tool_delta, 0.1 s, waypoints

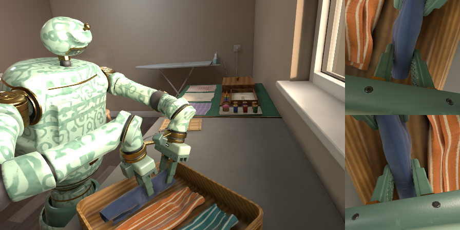R -112 410 550, 10 98 14, 64 5 -77, 27. L -56 408 598, -30 94 -18, -64 -6 76, 26. Base. Camera 454, -3 33 95, 100 8 0

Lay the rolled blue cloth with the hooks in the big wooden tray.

R498508509494500499497 L497492508506500502498 B500500500
